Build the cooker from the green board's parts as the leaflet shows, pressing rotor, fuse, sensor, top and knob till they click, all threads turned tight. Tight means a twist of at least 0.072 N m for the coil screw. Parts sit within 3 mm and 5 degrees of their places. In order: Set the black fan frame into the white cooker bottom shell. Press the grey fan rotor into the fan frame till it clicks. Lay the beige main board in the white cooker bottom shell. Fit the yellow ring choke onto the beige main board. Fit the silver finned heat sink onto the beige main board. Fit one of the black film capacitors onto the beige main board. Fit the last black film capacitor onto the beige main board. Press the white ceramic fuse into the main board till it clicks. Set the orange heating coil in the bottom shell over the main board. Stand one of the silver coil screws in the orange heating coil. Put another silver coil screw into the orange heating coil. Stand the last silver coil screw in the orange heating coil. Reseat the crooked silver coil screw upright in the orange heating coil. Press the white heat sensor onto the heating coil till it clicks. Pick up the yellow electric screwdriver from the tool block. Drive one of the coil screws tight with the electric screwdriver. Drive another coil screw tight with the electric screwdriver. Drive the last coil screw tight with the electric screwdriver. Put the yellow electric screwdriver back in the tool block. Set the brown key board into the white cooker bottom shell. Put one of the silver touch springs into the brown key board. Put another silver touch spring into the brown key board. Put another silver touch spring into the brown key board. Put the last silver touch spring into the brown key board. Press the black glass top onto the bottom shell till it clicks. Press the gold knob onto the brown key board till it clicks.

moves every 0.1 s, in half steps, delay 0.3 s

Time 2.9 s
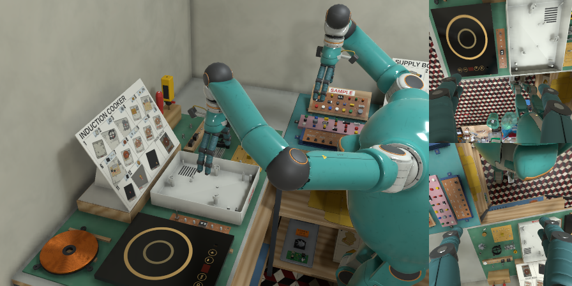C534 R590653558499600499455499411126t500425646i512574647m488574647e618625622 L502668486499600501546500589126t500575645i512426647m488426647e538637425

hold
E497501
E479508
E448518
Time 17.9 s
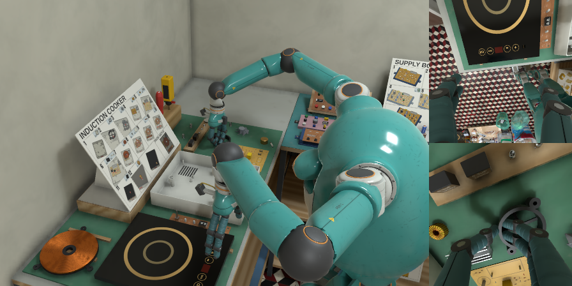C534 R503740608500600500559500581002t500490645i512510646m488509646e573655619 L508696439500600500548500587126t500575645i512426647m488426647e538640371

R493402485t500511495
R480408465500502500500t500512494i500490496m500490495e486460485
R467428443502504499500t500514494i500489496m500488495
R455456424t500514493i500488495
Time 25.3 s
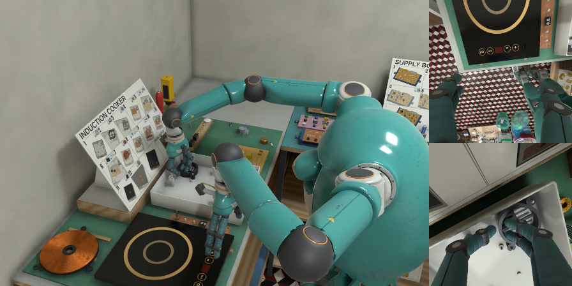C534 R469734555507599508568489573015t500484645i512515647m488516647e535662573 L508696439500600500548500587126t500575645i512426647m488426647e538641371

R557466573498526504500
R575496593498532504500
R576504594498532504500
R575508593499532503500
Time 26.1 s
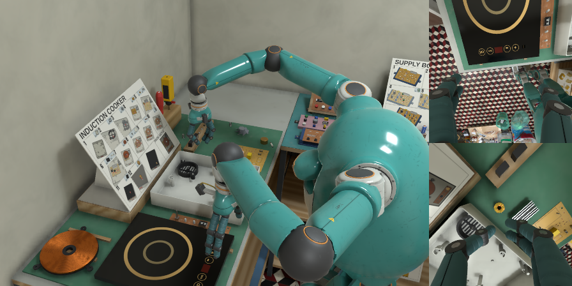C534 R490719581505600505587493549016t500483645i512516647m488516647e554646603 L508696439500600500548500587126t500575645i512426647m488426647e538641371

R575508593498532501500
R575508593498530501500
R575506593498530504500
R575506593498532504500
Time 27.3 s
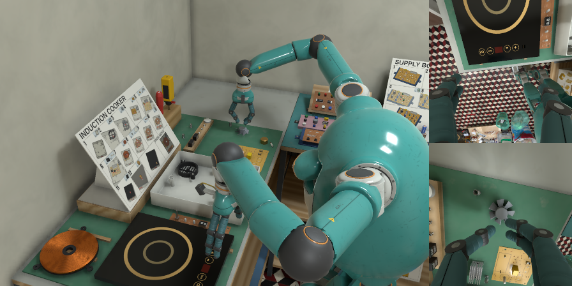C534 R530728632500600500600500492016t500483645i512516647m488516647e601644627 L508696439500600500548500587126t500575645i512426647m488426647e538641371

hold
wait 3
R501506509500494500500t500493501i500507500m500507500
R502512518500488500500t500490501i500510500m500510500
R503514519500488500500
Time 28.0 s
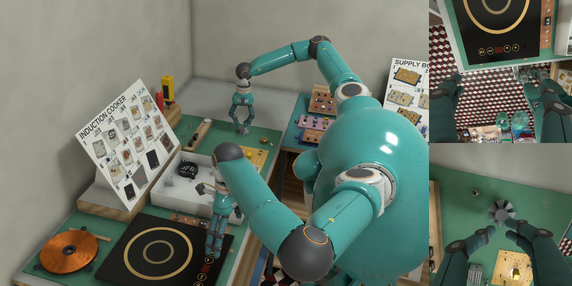C534 R530730632500600500600500492016t500483645i512516647m488516647e600645627 L508696439500600500548500587126t500575645i512426647m488426647e538641371

R501510513500492500500i500506500
R500518507500496500500e492498498
R498528501
R499528498
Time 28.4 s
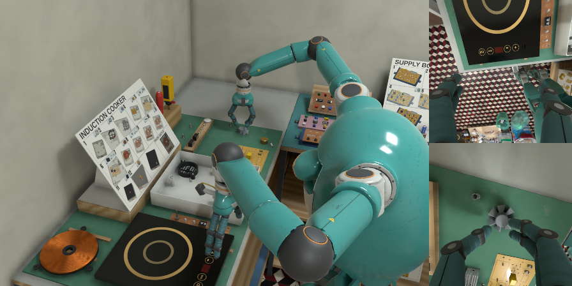C534 R530732635500600500600500499031t500475646i512524647m488524647e600646627 L508696439500600500548500587126t500575645i512426647m488426647e538641371

R502524499
R500514500
hold
hold
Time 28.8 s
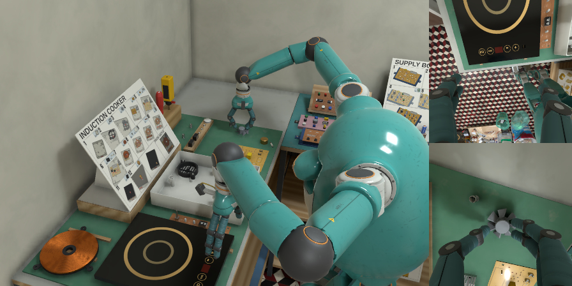C534 R530738636500600500600500501036t500473646i512526647m488526647e598647627 L508696439500600500548500587126t500575645i512426647m488426647e538641371

hold
Rt500506500i500495500m500495500
hold
Rt500506500i500495500m500495500
Rt500506500i500495500m500495500
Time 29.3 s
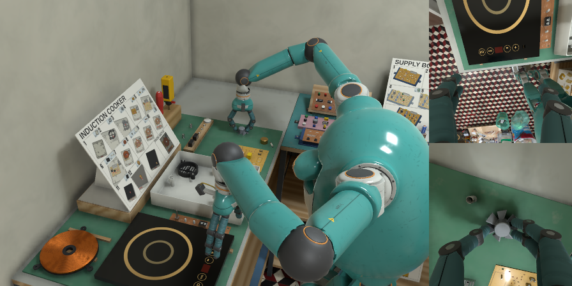C534 R530739636500600500600500501036t500473646i512526647m488526647e598647627 L508696439500600500548500587126t500575645i512426647m488426647e538641371

Rt500506500i500495500m500495500
Rt500504500i500495500m500495500
Rt500501499i500494499m500499499
Ri500493499m500499499
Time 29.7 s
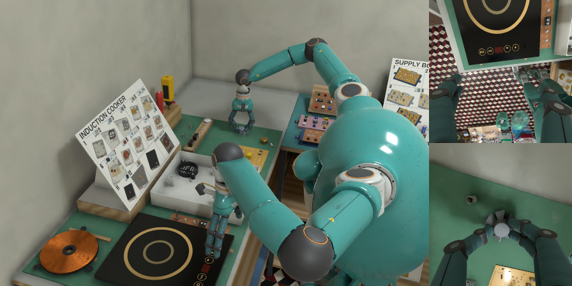C534 R530739636500600500600500501023t500480646i512521647m488520647e598647627 L508696439500600500548500587126t500575645i512426647m488426647e538641371

Rt500509497i500495498m500494498
Rt500521492i500487495m500485495
Rt500530485i500479491m500478491
Rt500531484i500476490m500476490
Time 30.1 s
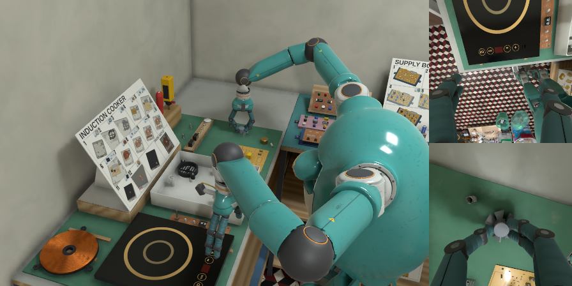C534 R530739636500600500600500501022t500480646i512519647m488520647e598647627 L508696439500600500548500587126t500575645i512426647m488426647e538641371

R500484500m500475490
R500454500t500529485
R500420500i500476489m500474489
R499400498t500523489i500480492m500478492
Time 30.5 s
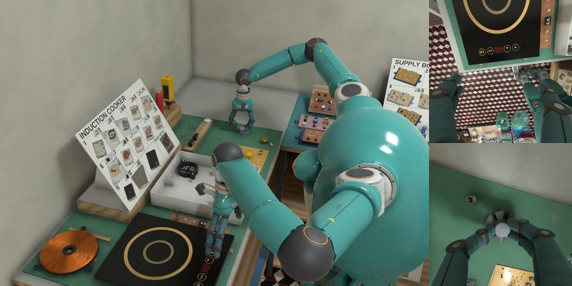C534 R530738636500600500600500501018t500484645i512519647m488519647e598647627 L508696439500600500548500587126t500575645i512426647m488426647e538641371

R482412478500498500500t500520491i500482493m500481493
R458450444500494500500t500522490i500481492m500480492
R437480419499492498500t500524488i500479491m500478491
R430490411501490497500
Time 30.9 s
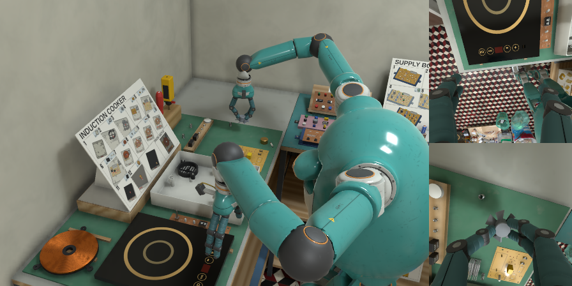C534 R530721635500600500600500500018t500484645i512519647m488519647e602643627 L508696439500600500548500587126t500575645i512426647m488426647e538641371

R430492411501490497500e425494478
R432492410499492498500
R432492410499492498500
R433494412499490498500
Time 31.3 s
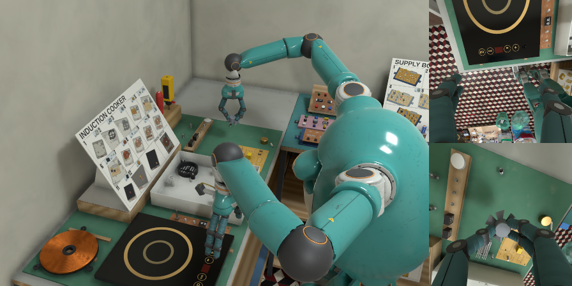C534 R515716616501600500600499508018t500484645i512519647m488519647e588642624 L508696439500600500548500587126t500575645i512426647m488426647e538641371

R433494412500490500500
R433492412500492500500
R432492410500492500500
R430492412500490500500
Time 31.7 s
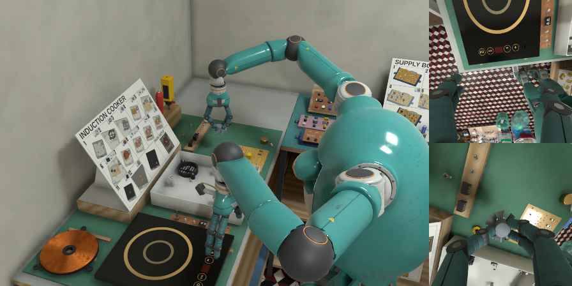C534 R502714599502600500599498514018t500484645i512519647m488519647e575642618 L508696439500600500548500587126t500575645i512426647m488426647e538641371

R430494412500490500500
R432492410500492500500e428502423
R439498418500492500500e434504421
R448508431500492500500e444512429
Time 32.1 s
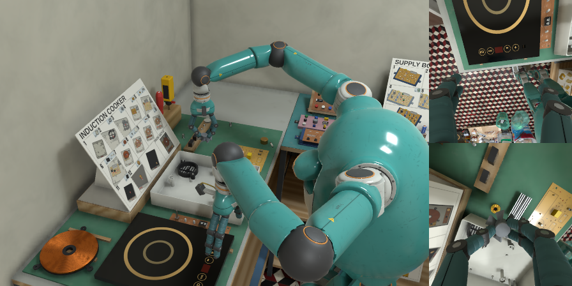C534 R486713577503600500598497521018t500484645i512519647m488519647e554644603 L508696439500600500548500587126t500575645i512426647m488426647e538641371

R464530454
R483550480500498500500
R496560498
R501566502
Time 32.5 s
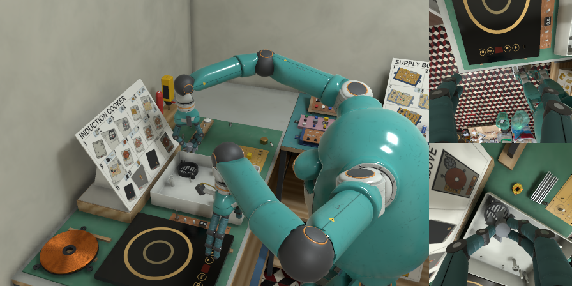C534 R476714563504600501597496526018t500484645i512519647m488519647e545645591 L508697439500600500548500587126t500575645i512426647m488426647e538640371

R500554500
R500534500
R500516500
R500508500
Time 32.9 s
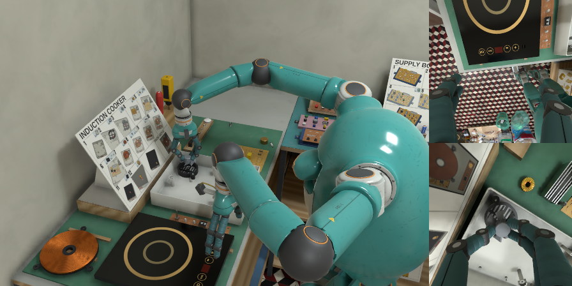C534 R475728562504600501596496526018t500484645i512519647m488519647e541654587 L508696439500600500548500587126t500575645i512426647m488426647e538641371

R500504500
hold
hold
hold
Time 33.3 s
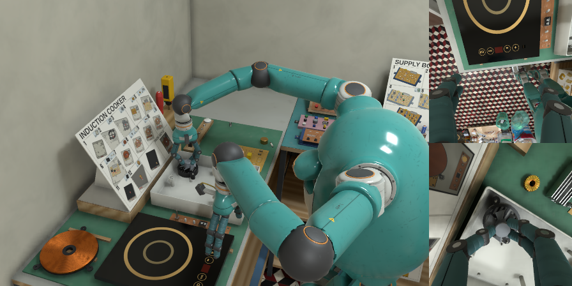C534 R474730562503600501596497526018t500484645i512519647m488519647e541655587 L508696439500600500548500587126t500575645i512426647m488426647e538641371

R500500500
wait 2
R498500501498500497500
R497500502492500491500
R497504502490500492500
R499508503
R500510500499500498500
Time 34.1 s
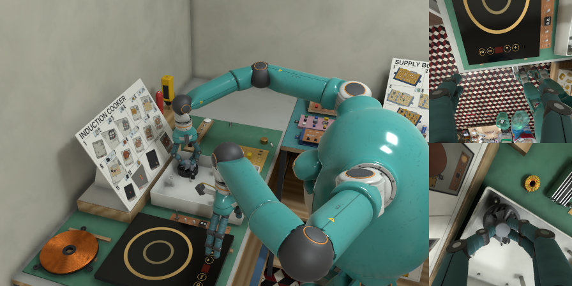C534 R474730562504600500596496526018t500484645i512519647m488519647e541655587 L508696439500600500548500587126t500575645i512426647m488426647e538641371

R502510499
R500512500
R498512501
R500512500t500523489i500478490m500477490
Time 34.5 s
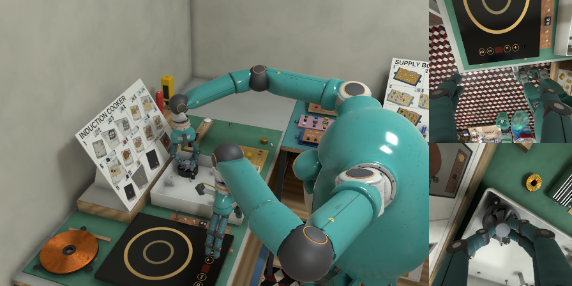C534 R474731562508600496596493527018t500484645i512519647m488519647e540658585 L508696439500600500549500587126t500575645i512426647m488426647e538641371

R500510500
R500510500
R500512500t500519492i500482493m500480493
R500512500t500522490i500479491m500478491
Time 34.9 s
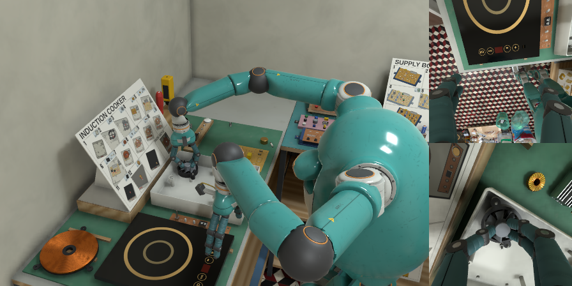C534 R474734562509600496596493527018t500484645i512519647m488519647e540659585 L508696439500600500548500587126t500575645i512426647m488426647e538641371

R500498500t500525488i500477490m500476490
hold
hold
hold
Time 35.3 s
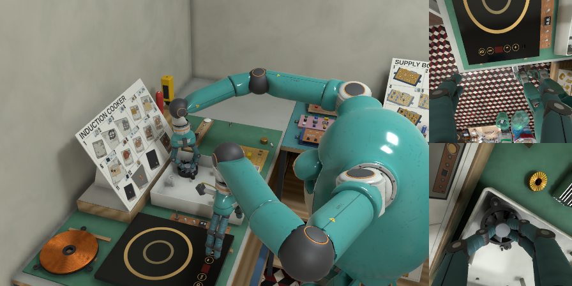C534 R474735562508600496596493527018t500484645i512519646m488519647e540660585 L508696439500600500548500587126t500575645i512426647m488426647e538641371

hold
hold
R500504500
R500510500
R500514500i500476490m500475489
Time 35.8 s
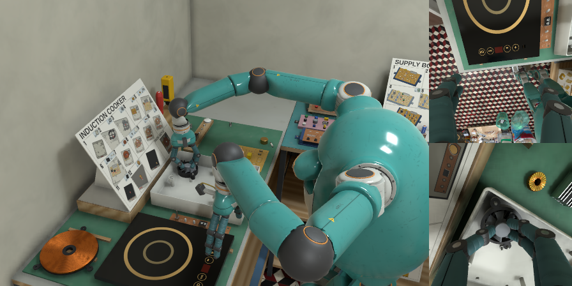C534 R474734562509600496596493527018t500484645i512518646m488519647e540659585 L508696439500600500548500587126t500575645i512426647m488426647e538641371

R500520500t500527486i500475489m500474488
R500524500
R500528500
R500530500t500529484i500477490m500475489
hold
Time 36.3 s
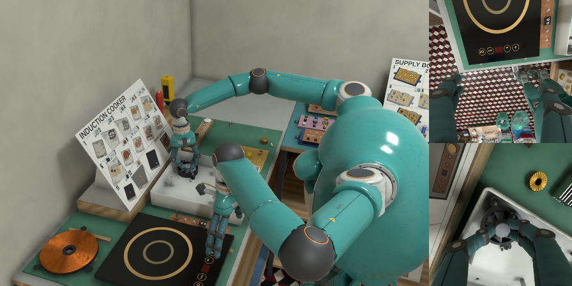C534 R474735562508600496596493527018t500484645i512519646m488519647e540660585 L508696439500600500548500587126t500575645i512426647m488426647e538641371

hold
R501516502t500515494i500487497m500487496
R501506502t500499500i500499500m500499500
R501504502t500498500i500501500m500501500
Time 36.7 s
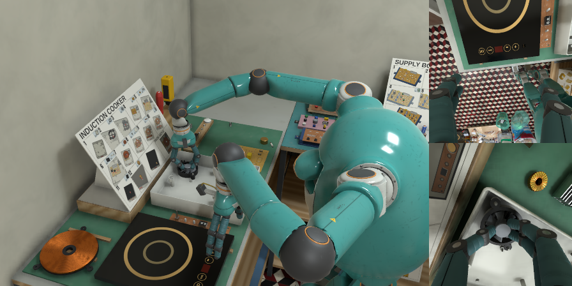C534 R474735562508600497596493526018t500485645i512519646m488520647e539660584 L509696439500600500548500587126t500575645i512426647m488426647e538641371

R501498502t500497500i500502500m500503500
R501470502t500496500i500503500m500504500
R506438499t500493500i500505500m500504500
R535426488i500504500m500502499
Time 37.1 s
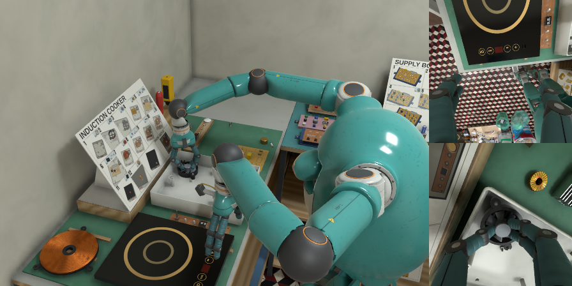C534 R474735562509600496596492527021t500483645i512521646m488521647e539660585 L508697439500600500548500587126t500575645i512426647m488426647e538641371

R572440483500502500500i500501500
R600466501501514502500
R616488527501528502500m500499500
R619500546504536502500
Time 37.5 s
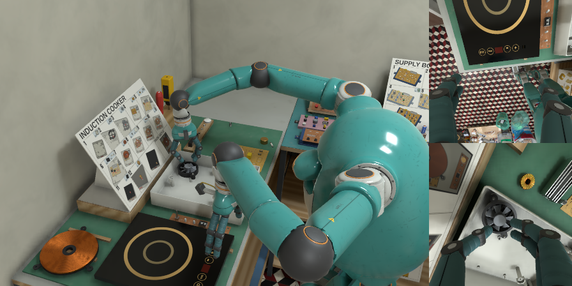C534 R477725561508600496596493527031t500477645i512525646m488525647e542653589 L508696439500600500548500587126t500575645i512426647m488426647e538641371

R617500554504538502500
R614498558504540502500e605472569
R615500560502540503500e611476560
R612504557502542503500e616482553
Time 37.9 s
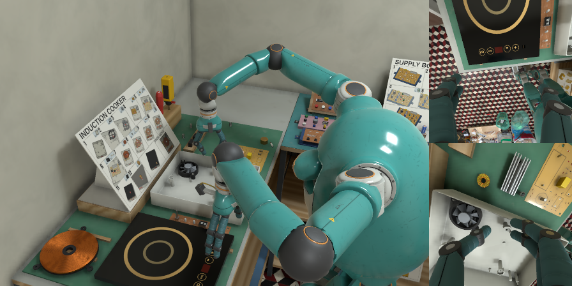C534 R500720565505600497599495510032t500475645i512524646m488524646e559645607 L508696439500600500549500587126t500575645i512426647m488426647e538641371

R605516555502542503500e608496541
R573538537501526502500e570508525
R537560517e524514511
R510554505
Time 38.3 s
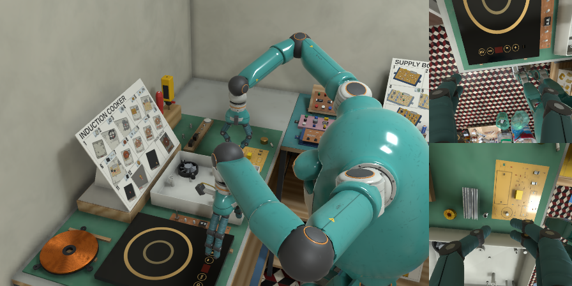C534 R524720578501600499598499480032t500475645i512524646m488524646e582640621 L508696439500600500548500587126t500575645i512426647m488426647e538641371

R501532502
R498514501
R500508500500502500500
hold
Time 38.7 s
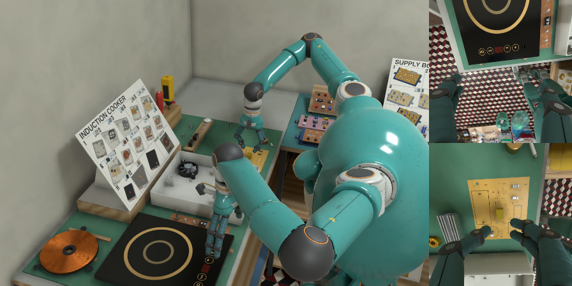C534 R534731584500600499595500469032t500475645i512524646m488524646e591642625 L508696439500600500548500587126t500575645i512426647m488426647e538641371

R500502500
hold
L500500500
hold
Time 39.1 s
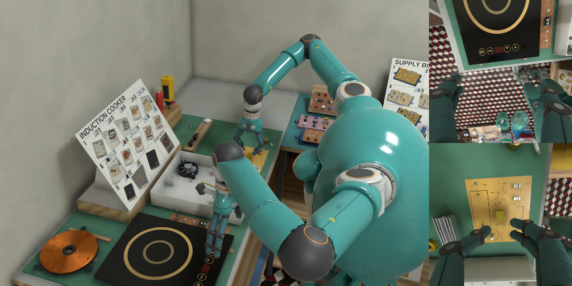C534 R534732584499600499595500468032t500475645i512524646m488524646e590643625 L508696439500600500548500587126t500575645i512426647m488426647e538641371

hold
R503512512502498499500
R505524523
R506530520
R504528510
R501524502
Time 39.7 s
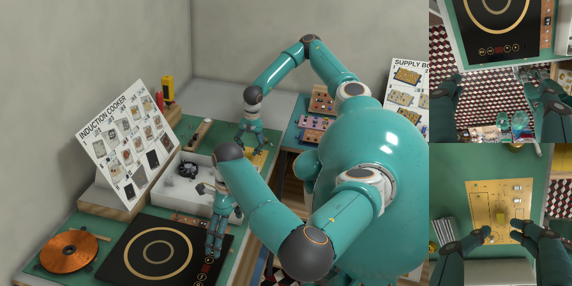C534 R534734585500600500595500469032t500475645i512524646m488524646e591643625 L508696439500600500548500587126t500575645i512426647m488426647e538641371

R500520500
R500512500
hold
hold
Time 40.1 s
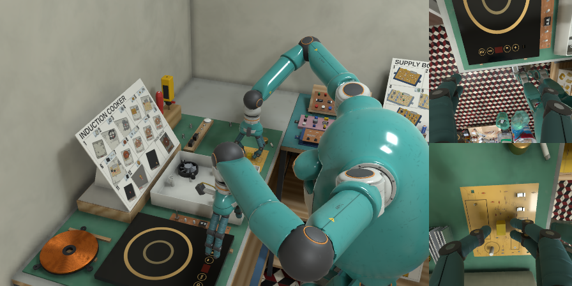C534 R535739588500600500595500469032t500475645i512524646m488524646e591645625 L508696439500600500548500587126t500575645i512426647m488426647e538641371

Rt500503500i500497500m500496500
Rt500504500i500496500
Rm500495500
Rt500504500i500496500m500495500
Rt500504500i500496500m500496500
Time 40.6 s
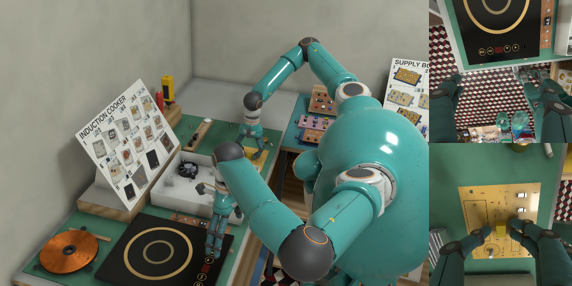C534 R535740588500600500595500469029t500476645i512523646m488522646e590646625 L508696439500600500548500587126t500575645i512426647m488426647e538641371

Rm500495500
Rt500504500i500496500m500495500
Rt500504500m500495500
Ri500496501m500501500
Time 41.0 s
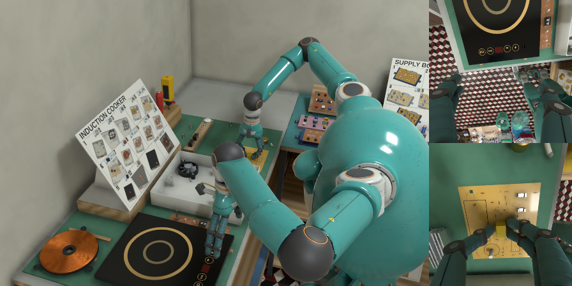C534 R535740588500600500595500469019t500481645i512519646m488517646e590646625 L508696439500600500548500587126t500575645i512426647m488426647e538641371

Rt500499501i500496501
Ri500496500
Rt500503499i500498499m500495499
Rt500509496i500494497m500491497
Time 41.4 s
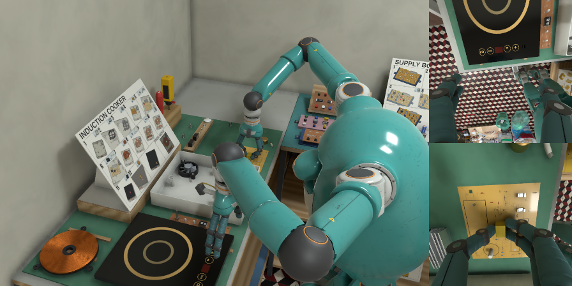C534 R535740588500600500595500469014t500484645i512515647m488515647e590646625 L508696439500600500548500587126t500575645i512426647m488426647e538641371

hold
R498496501t500509497
R500468500t500510496i500493497m500493497
R499436498
R498412497i500492497m500492497
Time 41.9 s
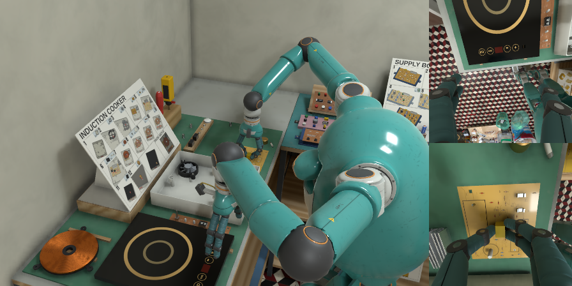C534 R535740588500600500595500469012t500485645i512514646m488514646e590646625 L508696439500600500548500587126t500575645i512426647m488426647e538641371

R493402493t500511496i500491497m500491497
R476412473501498497500t500513494i500490496m500489496
R455434448t500514494e444476478
R438466431499500498500e417484469
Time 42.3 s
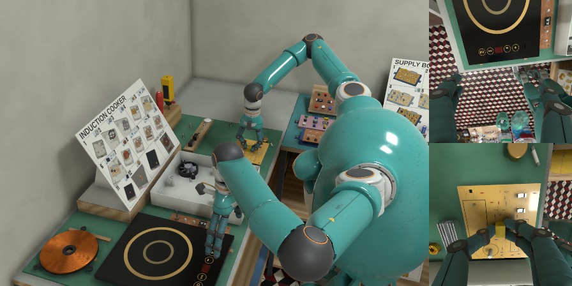C534 R535729587500600500595500469011t500485645i512514646m488513646e594642625 L508696439500600500548500587126t500575645i512426647m488426647e538641371

R429492421e402498460
R429506417499500498500e396504452
R427508418499500498500
R428508420
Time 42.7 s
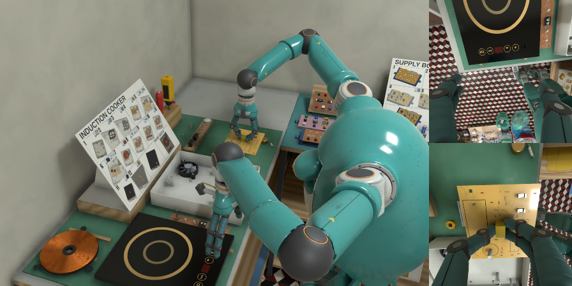C534 R526714577501600500595499469011t500486645i512514646m488513646e585637621 L508696439500600500548500587126t500575645i512426647m488426647e538641371

R427506418
R429508417499500498500
R429508417
R428508420
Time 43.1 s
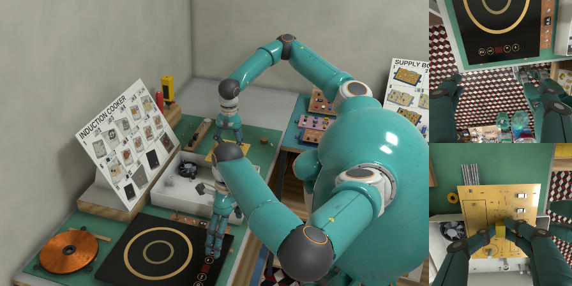C534 R511716560502600500595498469011t500486645i512514646m488513646e563639610 L508696439500600500548500587126t500575645i512426647m488426647e538641371

R429508421
R435510427500500500500
R446514440499500498500
R467518462
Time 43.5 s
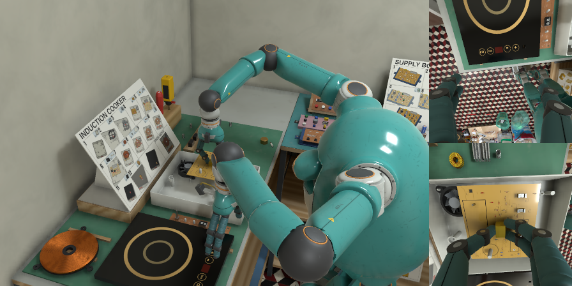C534 R496717542504600499595496469011t500486645i512514646m488513646e547643593 L508696439500600500548500587126t500575645i512426647m488426647e538641371

R484520482
R494514494
hold
R498502501
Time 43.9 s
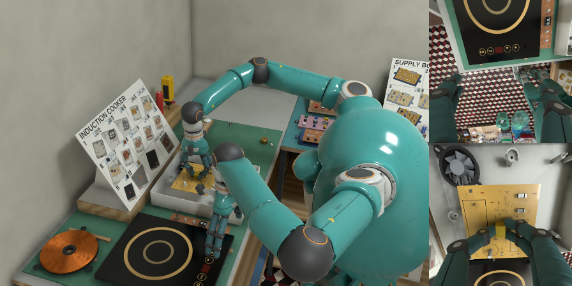C534 R485721528505600499595495469011t500486645i512514646m488513646e538648578 L508696439500600500548500587126t500575645i512426647m488426647e538641371

hold
R500500500
hold
hold
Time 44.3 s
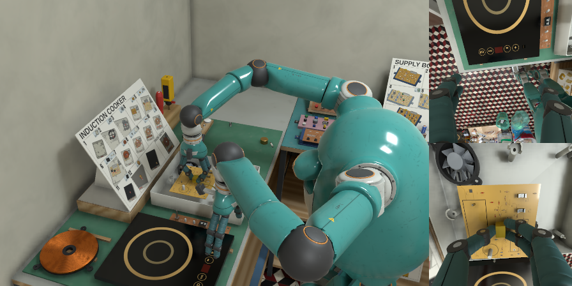C534 R484722528504600499595495469011t500486645i512514646m488513646e537649577 L508696439500600500549500587126t500575645i512426647m488426647e538641371

R503512501498498504500e504498507
R504528502497498507500
R504540502498498504500
R503544501
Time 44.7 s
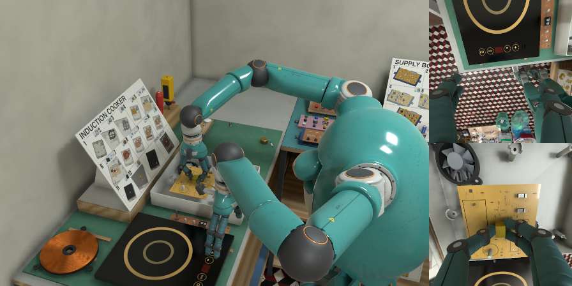C534 R484723528504600499595496469011t500486645i512514646m488513646e537649577 L508696439500600500548500587126t500575645i512426647m488426647e538641371

R500532500
R500518500
R500508500
R500506500
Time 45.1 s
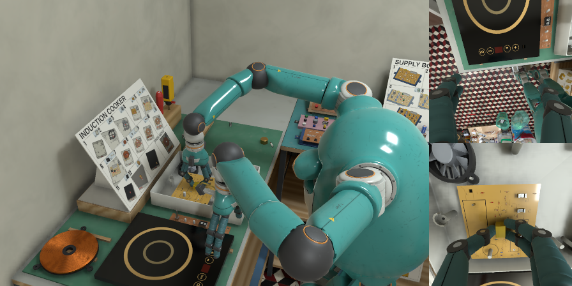C534 R484732528502600497596498471011t500486645i512514646m488513646e537653578 L508696439500600500548500587126t500575645i512426647m488426647e538640371

hold
hold
hold
hold
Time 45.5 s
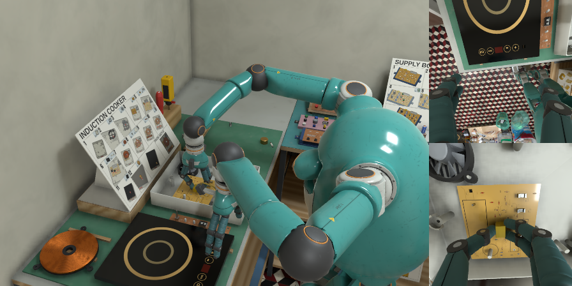C534 R484733528502600497596498471011t500486645i512514646m488513646e537653578 L508696439500600500548500587126t500575645i512426647m488426647e538640371

Rt500513495m500488495
hold
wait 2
R500500500503500501500
R500502500
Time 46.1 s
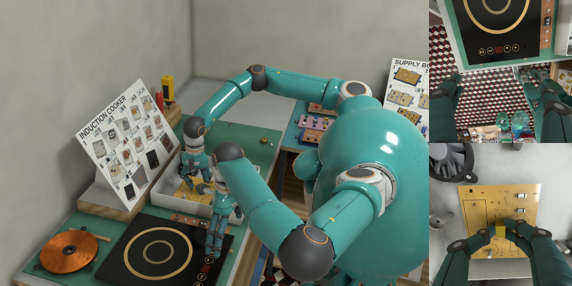C534 R484733528502600497596498471011t500486645i512514646m488513646e537654578 L508696439500600500548500587126t500575645i512426647m488426647e538640371

R500506500
R500508500500498500500
R500508500
R500508500
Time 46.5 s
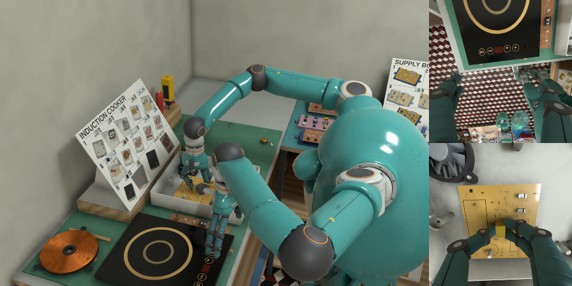C534 R484734528501600499596498471011t500486645i512514646m488513646e537653578 L508696439500600500548500587126t500575645i512426647m488426647e538640371

R500510500
R500510500
R500510500
R500506500
